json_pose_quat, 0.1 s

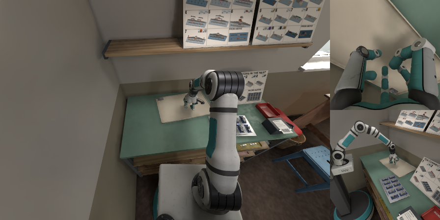R 684 -21 69, 13 -1 -99, 2 100 -1, 38, tips 0 -27 147, 25 -8 108, 16 22 147, -16 21 147, -25 -9 108. Base. Camera 20 188 794, 64 1 -77, 1 -100 0
{"arm": {"position": [0.684, -0.021, 0.069], "rotation": [0.066, 0.008, 0.998, -0.005], "gripper": 0.038, "thumb": [0.000, -0.027, 0.147], "index": [0.025, -0.008, 0.108], "middle": [0.016, 0.022, 0.147], "ring": [-0.016, 0.021, 0.147], "little": [-0.025, -0.009, 0.108]}, "base": [0.000, 0.000, 0.000]}

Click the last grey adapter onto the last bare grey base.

{"arm": {"position": [0.704, 0.021, 0.068], "rotation": [0.070, -0.159, 0.985, -0.021], "gripper": 0.037, "thumb": [0.000, -0.026, 0.146], "ring": [-0.016, 0.022, 0.146], "little": [-0.026, -0.008, 0.109]}}
